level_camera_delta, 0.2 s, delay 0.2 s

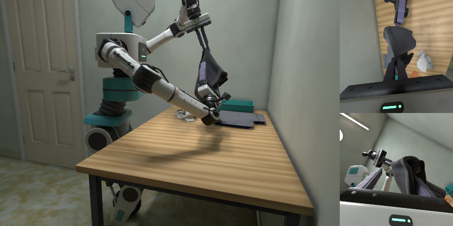R 188 44 1083, 8 -65 75, 62 63 48, 101. L 187 -61 1191, 37 93 -6, -91 37 15, 8. Base. Camera 1120, 0 22 98, 100 -2 0

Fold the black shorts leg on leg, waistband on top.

R510492487498505495500 L500499500500500500497 B500500500
